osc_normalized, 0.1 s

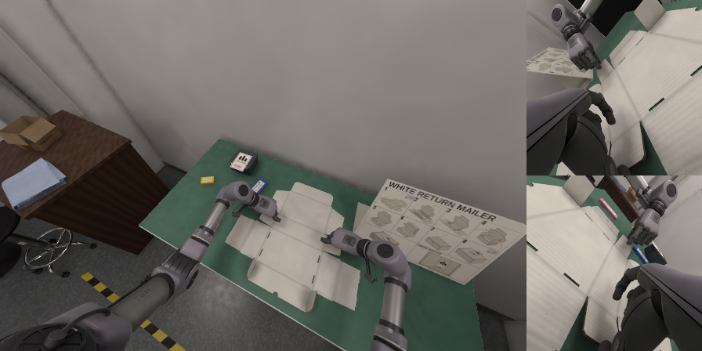R 527 -148 887, 22 7 -97, 6 99 8, 36, tips 15 9 111, 24 77 110, 5 43 74, -11 40 66, -27 38 59. L 526 147 886, 22 -6 -97, -7 99 -8, 36, tips 15 -9 111, 24 -77 109, 5 -43 74, -11 -40 66, -27 -37 60. Base. Camera 226 31 1649, 52 25 -81, 44 -90 0

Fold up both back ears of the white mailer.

[0.000, 0.071, 0.036, 0.024, 0.006, -0.001, 0.50, -0.001, 0.009, -0.006, 0.000, 0.000, 0.000, 0.000, 0.000, 0.000, 0.000, 0.000, 0.000, 0.000, 0.000, 0.000, 0.003, -0.062, 0.034, -0.019, 0.002, 0.001, 0.50, 0.001, -0.008, 0.000, 0.000, 0.000, 0.000, 0.000, 0.000, 0.000, 0.000, 0.000, 0.000, 0.000, 0.000, 0.000, 0.000, 0.000, 0.000]
